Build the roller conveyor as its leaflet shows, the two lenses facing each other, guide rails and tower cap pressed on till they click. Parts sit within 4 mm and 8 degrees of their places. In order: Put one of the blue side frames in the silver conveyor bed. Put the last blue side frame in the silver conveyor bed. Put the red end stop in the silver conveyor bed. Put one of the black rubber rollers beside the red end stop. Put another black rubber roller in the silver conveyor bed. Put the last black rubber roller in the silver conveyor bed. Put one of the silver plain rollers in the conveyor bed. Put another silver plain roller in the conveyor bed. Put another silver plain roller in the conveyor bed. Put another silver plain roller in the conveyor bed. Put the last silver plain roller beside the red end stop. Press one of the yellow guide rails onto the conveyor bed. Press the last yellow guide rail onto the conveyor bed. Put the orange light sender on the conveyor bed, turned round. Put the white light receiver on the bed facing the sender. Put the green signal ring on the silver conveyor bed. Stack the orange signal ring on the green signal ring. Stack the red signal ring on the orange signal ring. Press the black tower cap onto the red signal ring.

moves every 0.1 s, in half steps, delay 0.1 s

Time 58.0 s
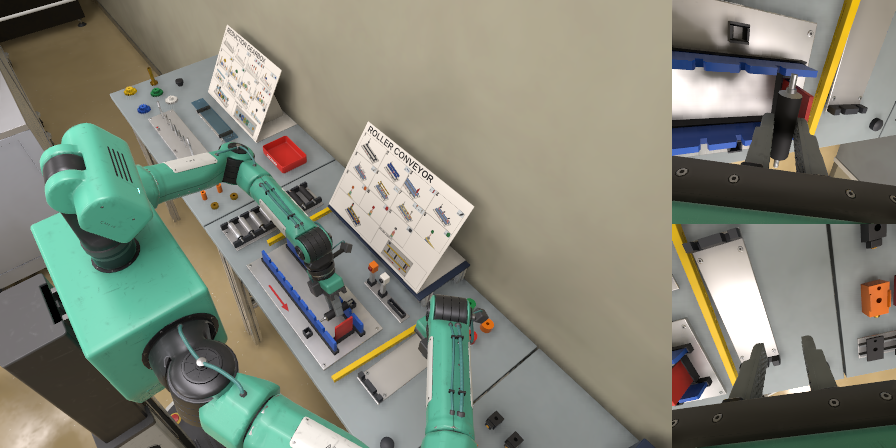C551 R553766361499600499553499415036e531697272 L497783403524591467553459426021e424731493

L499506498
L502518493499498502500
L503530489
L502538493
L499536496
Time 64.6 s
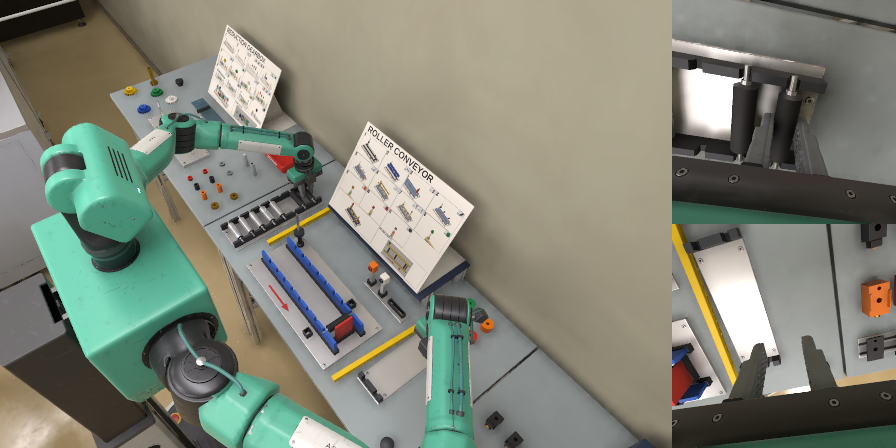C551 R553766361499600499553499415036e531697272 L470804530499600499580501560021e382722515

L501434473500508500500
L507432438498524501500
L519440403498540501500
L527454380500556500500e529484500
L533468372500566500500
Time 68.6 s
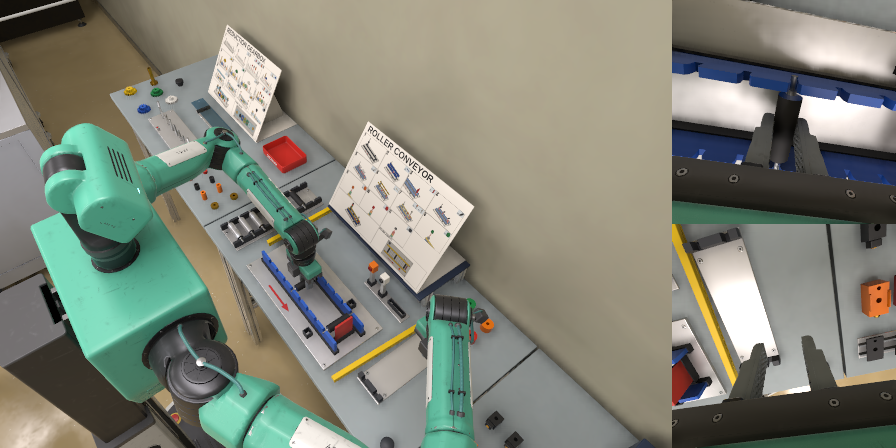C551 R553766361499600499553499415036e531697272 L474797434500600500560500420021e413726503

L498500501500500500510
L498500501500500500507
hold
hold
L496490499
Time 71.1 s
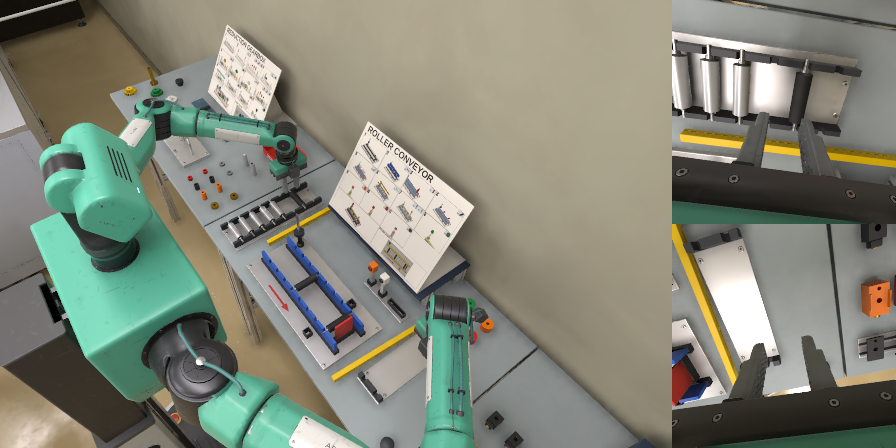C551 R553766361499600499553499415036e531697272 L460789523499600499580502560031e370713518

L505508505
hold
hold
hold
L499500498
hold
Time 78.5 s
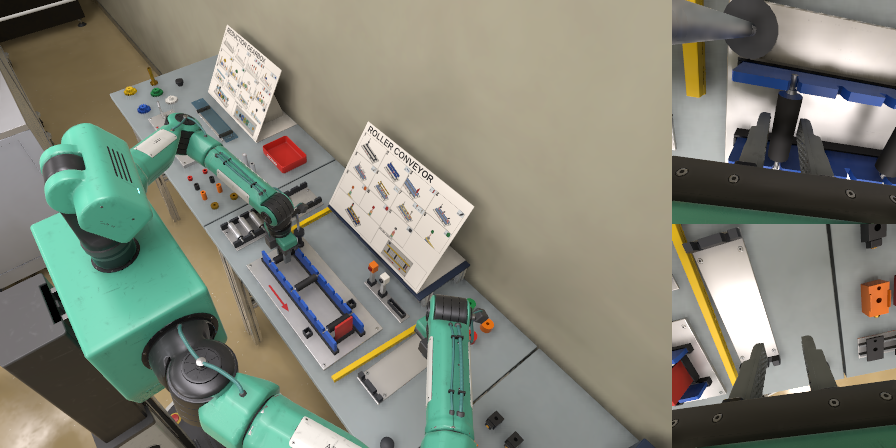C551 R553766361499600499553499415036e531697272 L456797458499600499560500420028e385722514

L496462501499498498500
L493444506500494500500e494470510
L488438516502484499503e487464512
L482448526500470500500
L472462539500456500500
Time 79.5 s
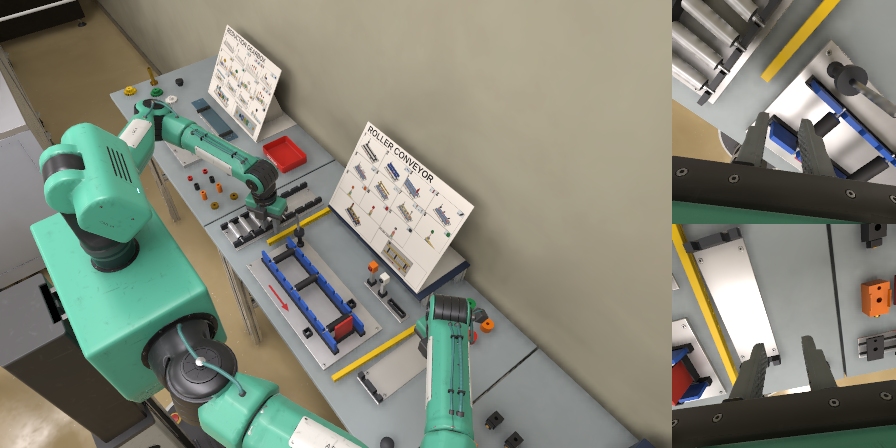C551 R553766361499600499553499415036e531697272 L446780474499600499595500468031e366712518

L461504561500432500500e441482498
L459506561502434499500
L460510563502434499500
L461516561500434500500
L464522556500438500500
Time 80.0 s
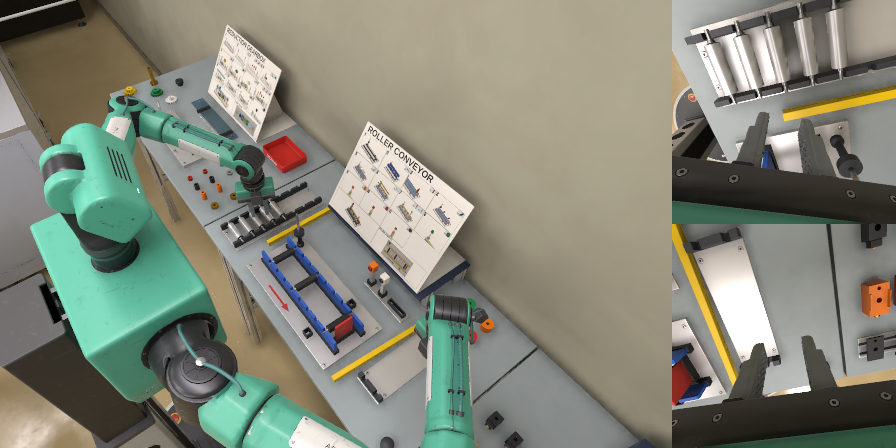C551 R552766361499600499553499415036e531697272 L435783492500600499594501534031e347708516

L466528549500446500500
L473532539502460499500
L484532523502478499500
L493522510
hold
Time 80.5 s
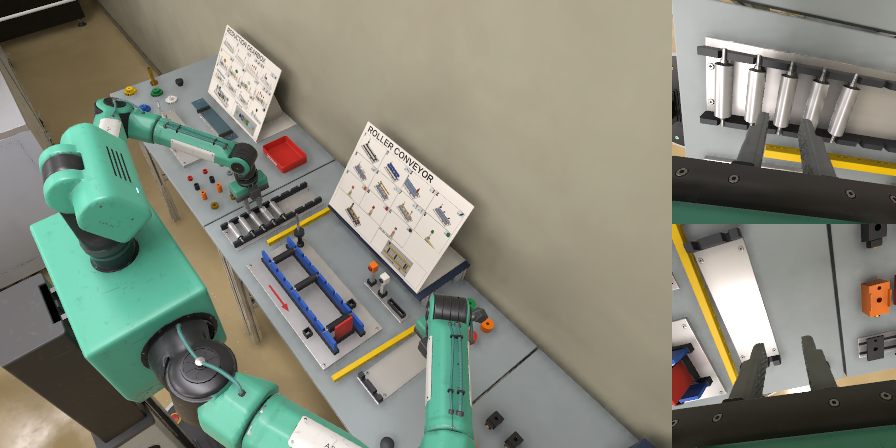C551 R552766361500600499553499415036e531697272 L429790500500600500580500560031e341708515

L499500498
L499498498500500500500
hold
L498504499
L498516501
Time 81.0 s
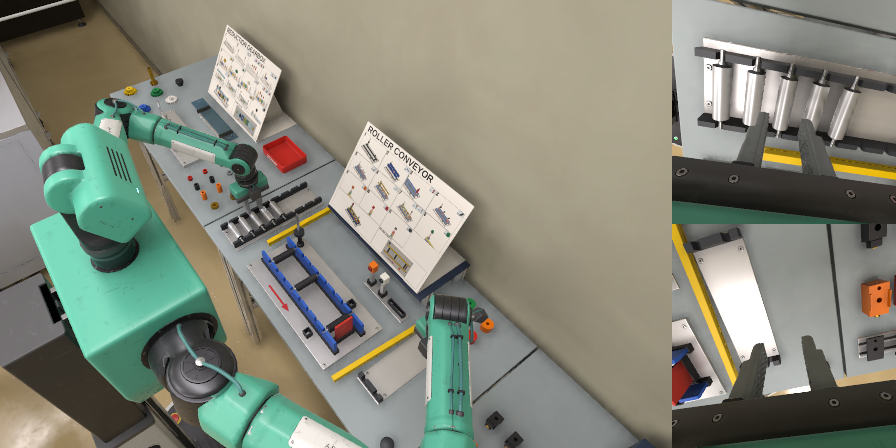C551 R552766361500600499553499415036e531697272 L430791501500600500580501560031e341709515

L498530501
L500542500
L499546498
L499542498
L499534498e515508502
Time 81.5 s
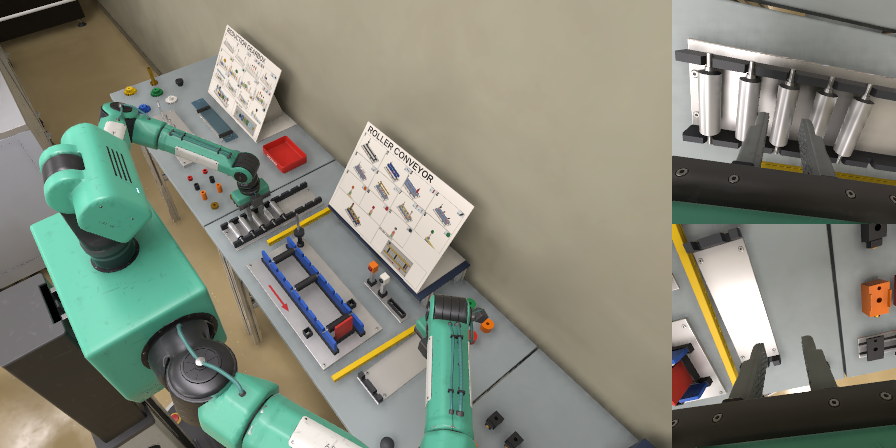C551 R553766361500600499553499415036e531697272 L430800501499600500580501560031e343712515

L498524499
L498516501
hold
hold
hold
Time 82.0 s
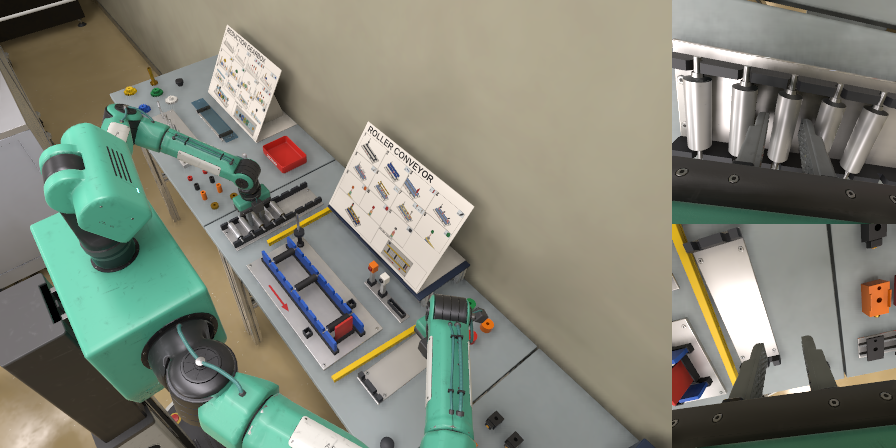C551 R552766361500600499553499415036e531697272 L430805501499600500580501560031e345714515

L499498498500502500469
hold
hold
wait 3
L498486499
L498470499
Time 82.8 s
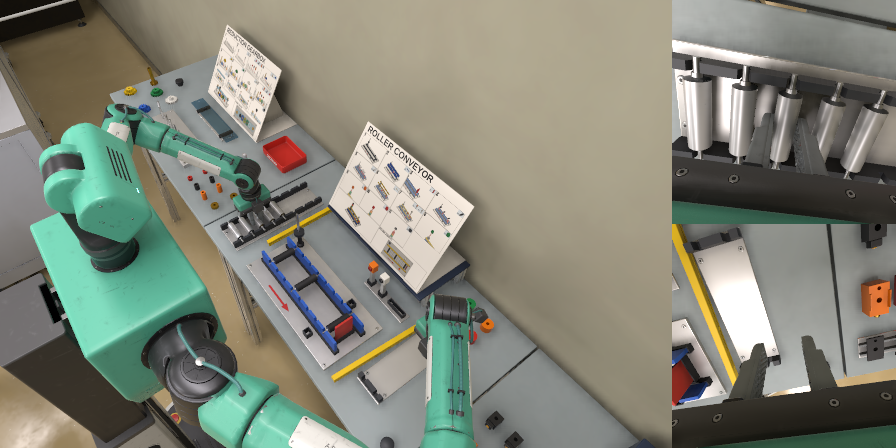C551 R553766361499600499553499415036e531697272 L430805501499600500580501560021e345713515

L498448494500502500500
L498436484500508500500
L500436465500522500500
L503444443500540500500
L509456429500554500500
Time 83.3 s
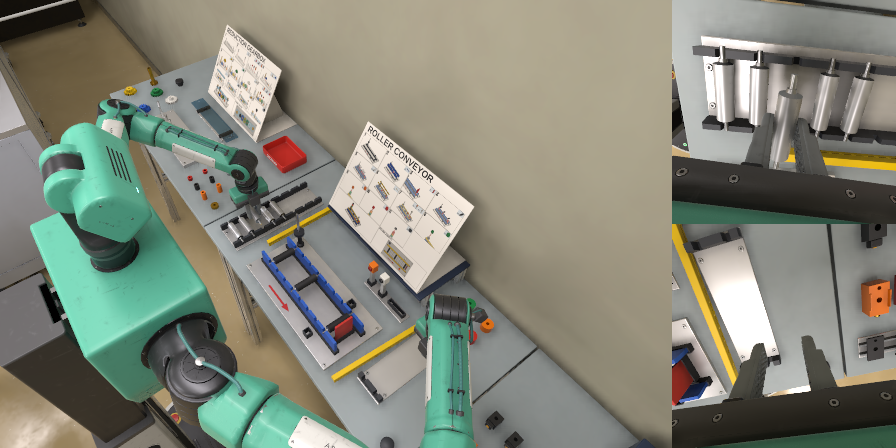C551 R552766361500600499553499415036e531697272 L430790494500600500589500546021e343709515

L517462420498564501500
L524470416498566501500e557504511
L529474419500566500500e567508510
L536480421500566500500e577516508
L543484424500566500500e585520505
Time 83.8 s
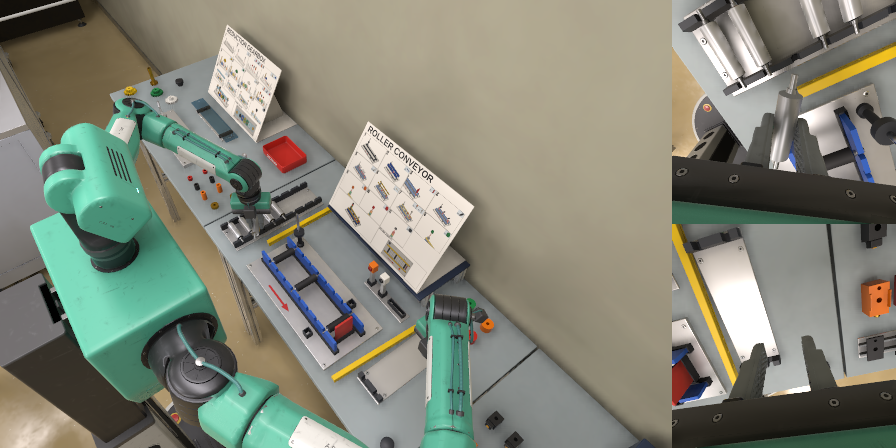C551 R553766361499600499553499415036e531697272 L436783475500600500600500495021e353710517

L550488426500566500500e596518502
L553490429500566500500e601512499
L561494435498566501500
L563500443500564500500
L565510449499556498500
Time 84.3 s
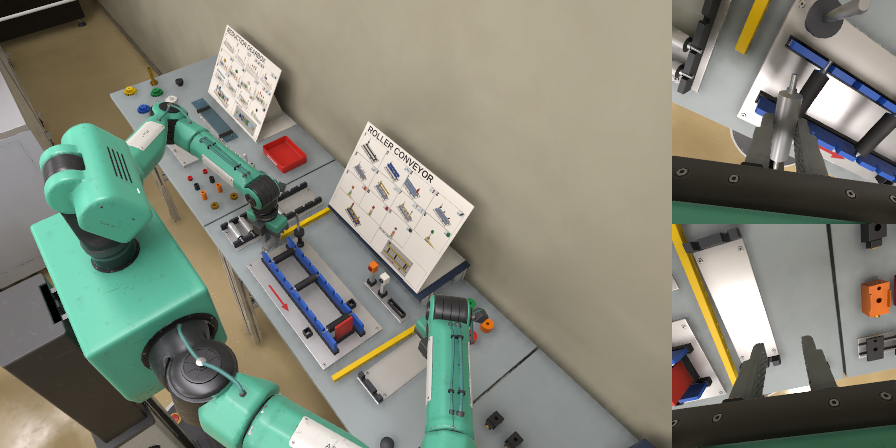C551 R553766361499600499553499415036e531697272 L452781456499600499576501435021e382715516

L561518458499544498500
L542522474499528498500
L521524488
L505516496
L498504501500500500500
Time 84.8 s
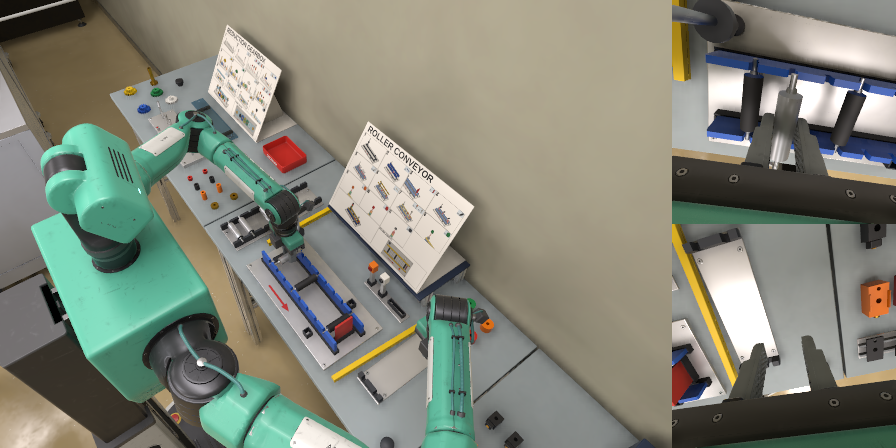C551 R553766361499600499553499415036e531697272 L462787450500600499560500420021e394719513

L496498501
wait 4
L496498501
hold
hold
hold
L498510501
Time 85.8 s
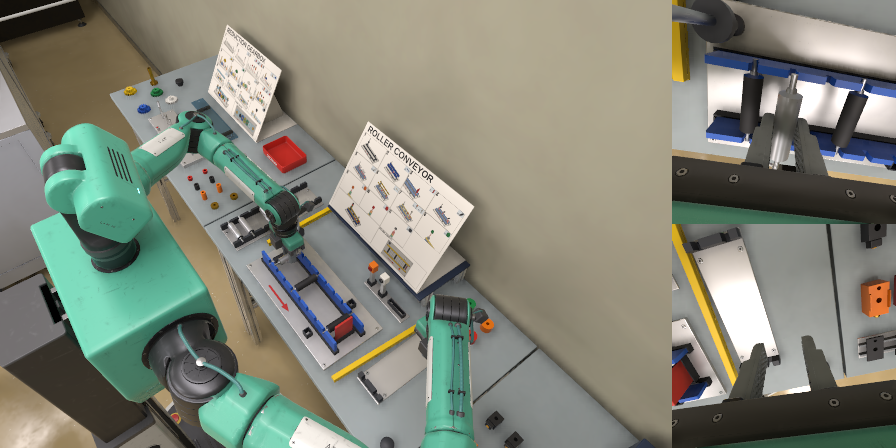C551 R553766361499600499553499415036e531697272 L462787450499600499560500420021e394719513

L498520501
L498528499e503508497
L498526499500502500500
L498524499
L498522501
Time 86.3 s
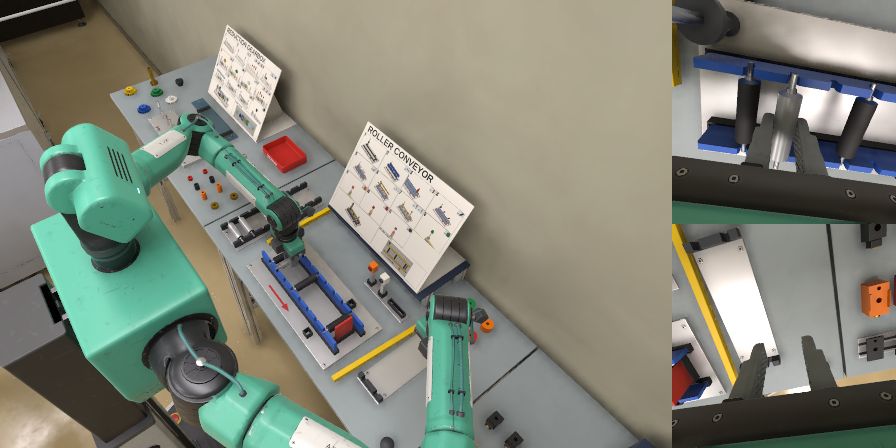C551 R553766361499600499553499415036e531697272 L462794450499600499560500420021e395721512

L498520501
L498516501
hold
L498502499
hold
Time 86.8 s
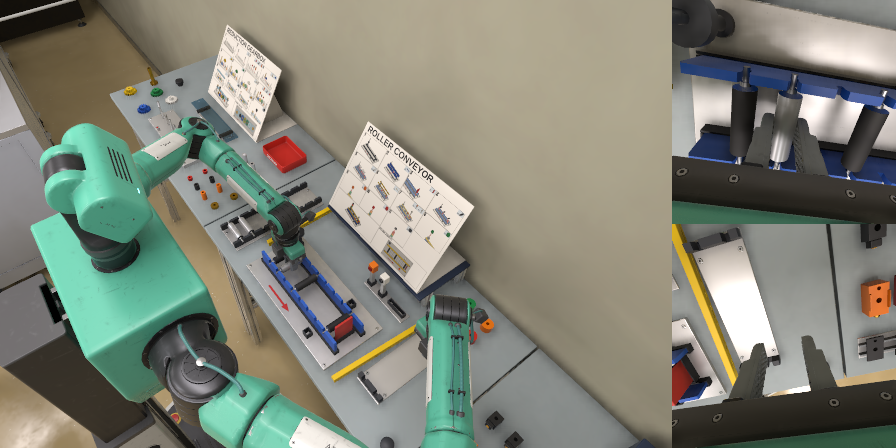C551 R553766361499600499553499415036e531697272 L462797450499600499560500420021e394723511

hold
L496500501500500500510
L496500501500500500507
hold
hold
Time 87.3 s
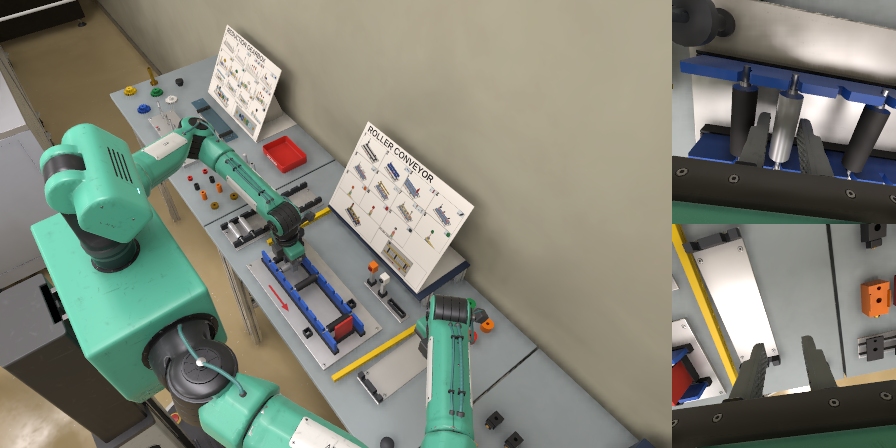C551 R553766361499600499553499415036e531697272 L462797450499600500560500420028e394723511

L498496501
L498486501
L498470501
L497452503500496500500
L493438510500492500503
L483442530500478500500
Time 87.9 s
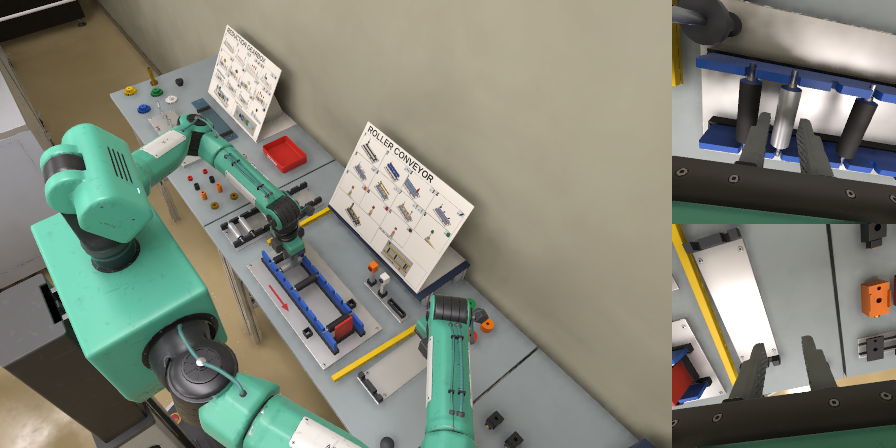C551 R553766361499600499553499415036e531697272 L462790450499600500561500421030e394721512

L475452551500462500500e450470520
L467468567498446501500e435470520
L465476574500438500500e426476519
L464486579500434500500
L464492581500434500500
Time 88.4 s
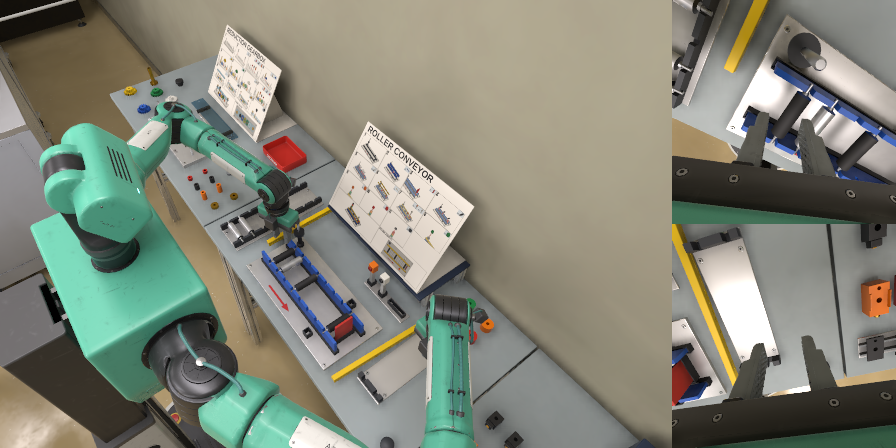C551 R553766361499600499553499415036e531697272 L454780468499600499591500458031e376713517

L464498579500434500500
L464500579500434500500
L464504579500434500500
L464508581502434499500
L464514579502434501500e449488498
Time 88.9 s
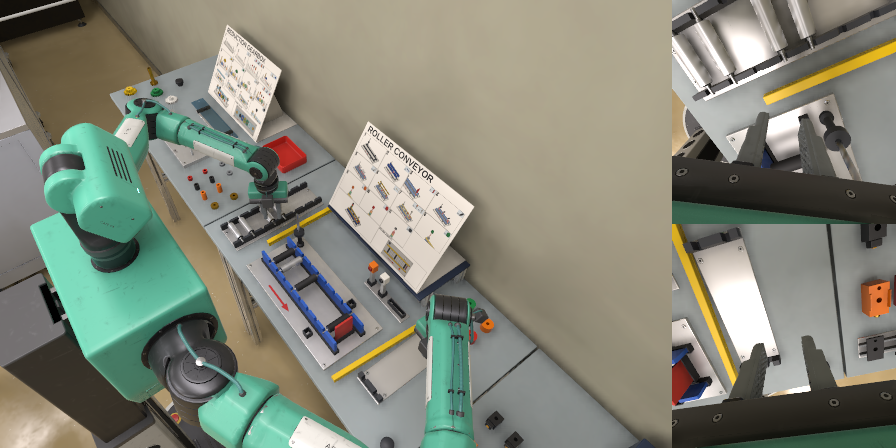C551 R553766361499600499553499415036e531697272 L445781488500600499599501516031e358711518

L464518579500434500500e455486496
L468524571500442500500
L470532562500454500500
L481532543502472499500
L489528522502488499500
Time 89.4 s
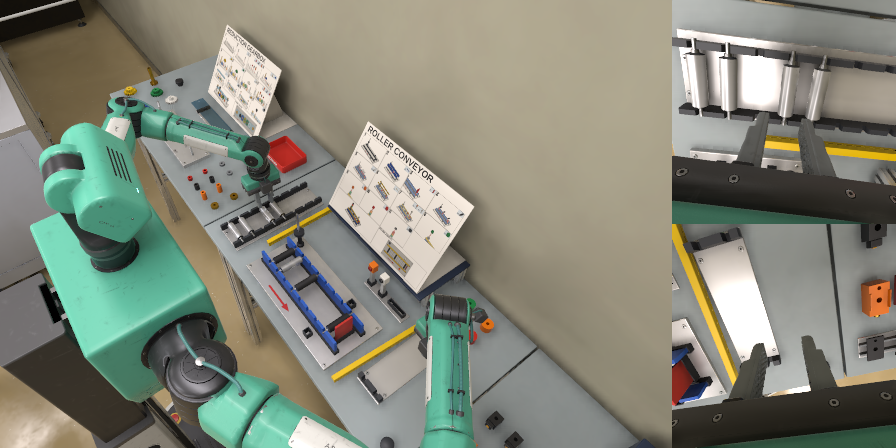C551 R552766361500600499553499415036e531697272 L438788505499600499582501557031e349709517

L495516505
L498506501500500500500
hold
hold
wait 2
L499496496
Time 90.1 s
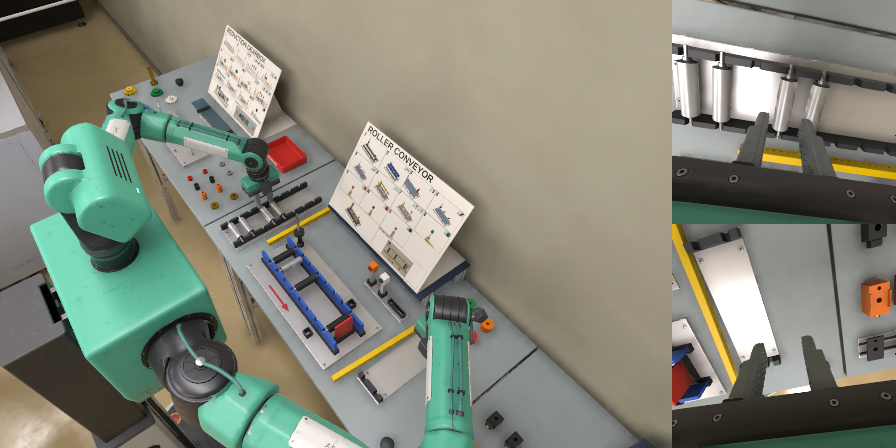C551 R552766361500600499553499415036e531697272 L437791507499600499580501560031e348710516

hold
hold
hold
L500510500
L500524500
L498538499500498500500
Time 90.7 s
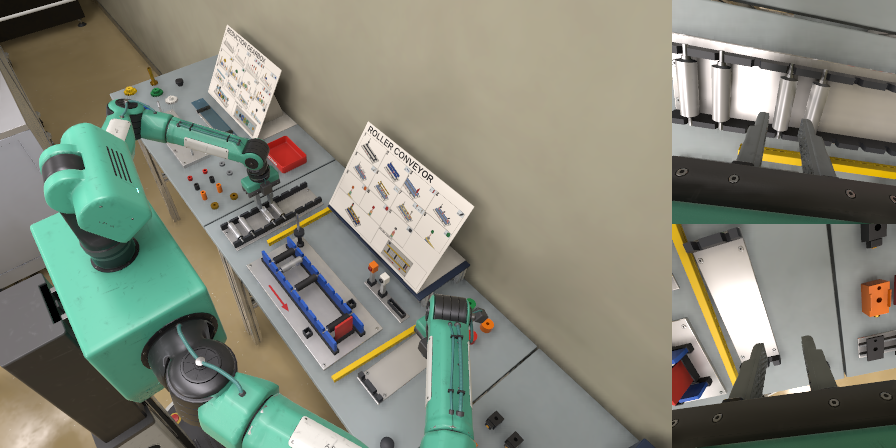C551 R552766361500600499553499415036e531697272 L438793506499600499580501559031e349711516

L498546499
L498546499
L500538500
L498530501
L499522498
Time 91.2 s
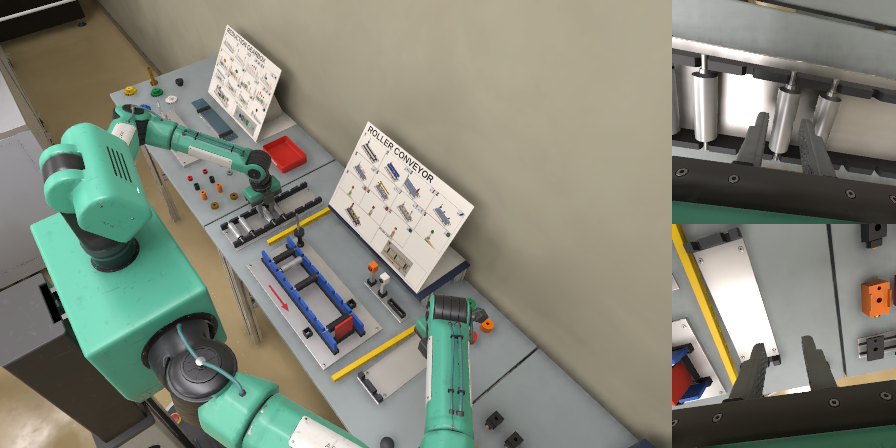C551 R553766361500600499553499415036e531697272 L438804506499600499580501560031e351716516

L498512499
hold
hold
L499498498500500500469
hold
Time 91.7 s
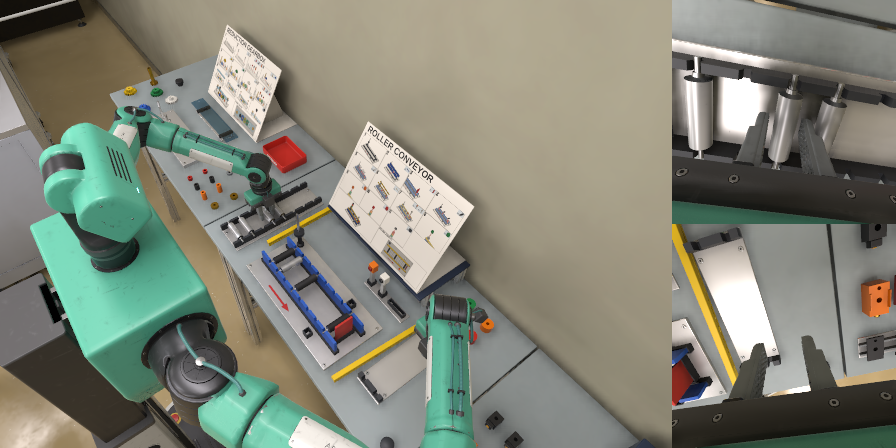C551 R552766361500600499553499415036e531697272 L438805506499600499580501560023e351716515

hold
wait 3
L498484499
L498468499
L498448492502502499500
L497436480500508500500e495472505
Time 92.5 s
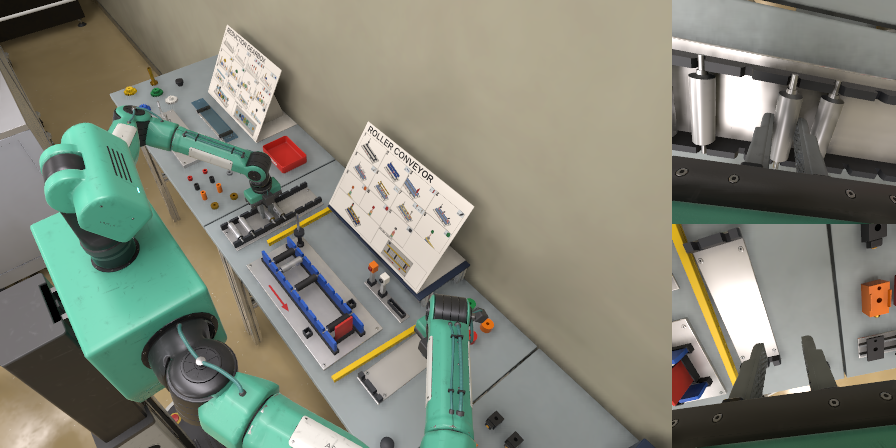C551 R553766361499600499553499415036e531697272 L438803506499600499580501560021e350715516

L498436455500524500500e502474506
L501442431500542500500
L506454411500556500500
L513462405498564501500
L520472401498566501500
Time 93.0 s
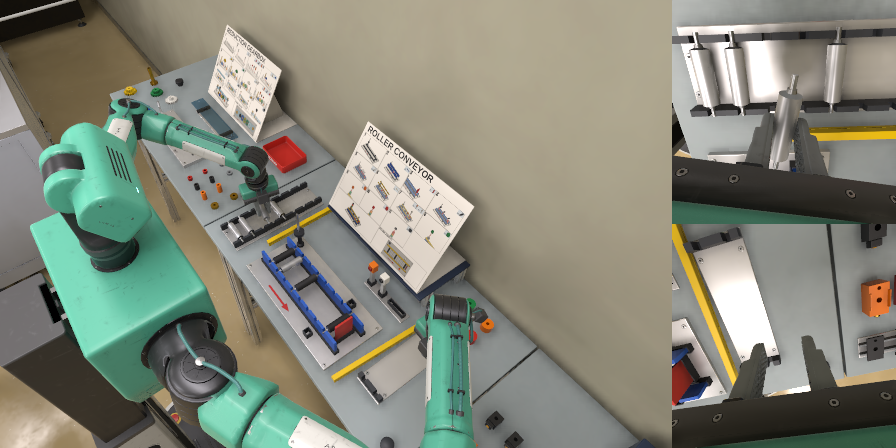C551 R552766361500600499553499415036e531697272 L438788493500600500593500536021e351711517

L526476401500566500500
L533480403500566500500
L538484406500566500500e592510501
L545488408498568501500
L552490411500568500500
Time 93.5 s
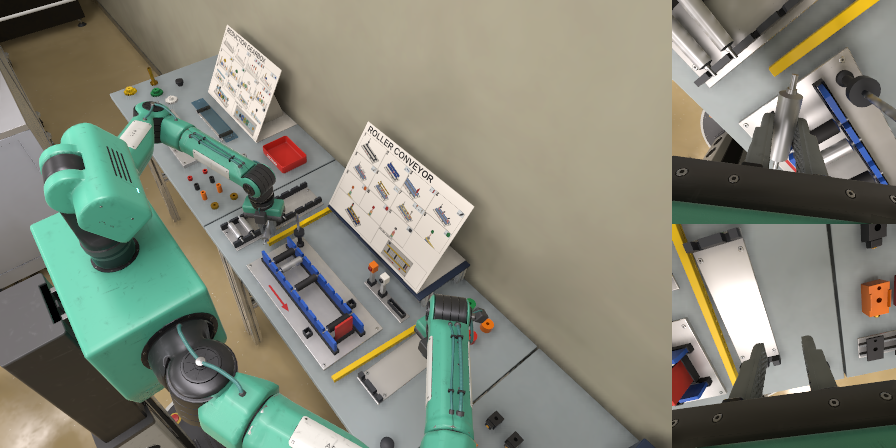C551 R553766361499600499553499415036e531697272 L446782468499600500597500478021e368714518

L557496415500566500500
L563500420500564500500
L563510428498556501500e606512470
L560518440498544499500e591510468
L541524461499526498500
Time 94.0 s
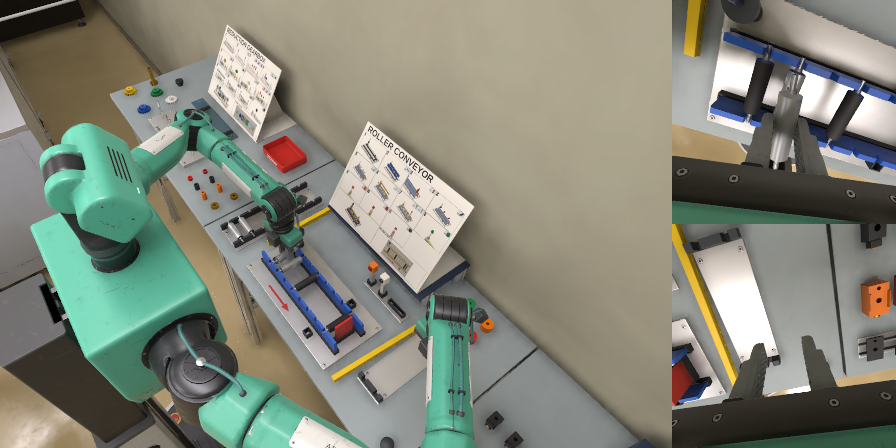C551 R553766361499600499553499415036e531697272 L463783446498600499566500425021e401718511

L521524480
L505514495499502498500
hold
L496498501
hold
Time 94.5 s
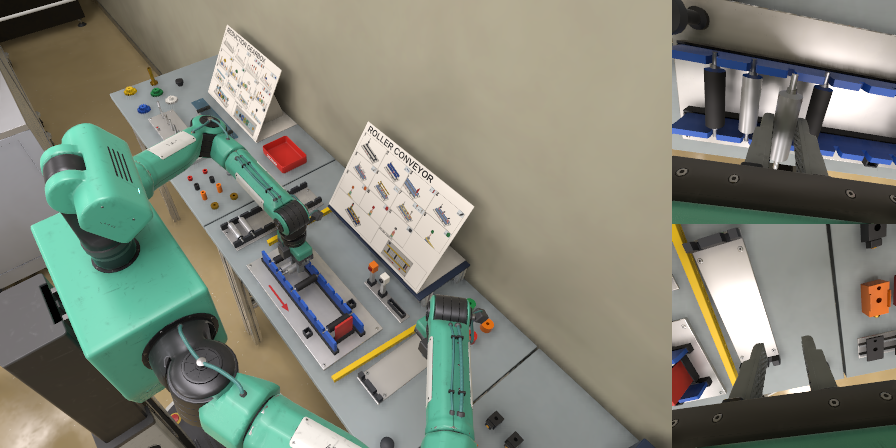C551 R553766361500600499553499415036e531697272 L468787442499600499560500420021e404720509

hold
hold
hold
L496498501
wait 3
L496510501
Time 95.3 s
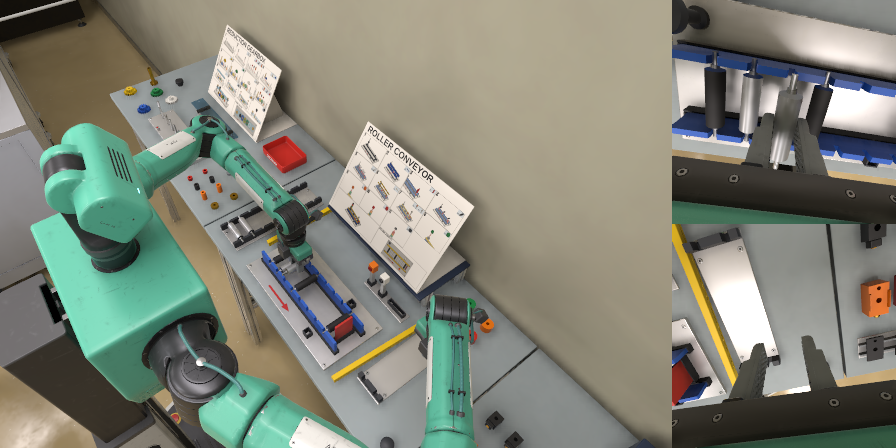C551 R553766361499600499553499415036e531697272 L468787442499600499560500420021e404720509

L496522501
L496528501
L498526501502500499500
L498524501
L498522499
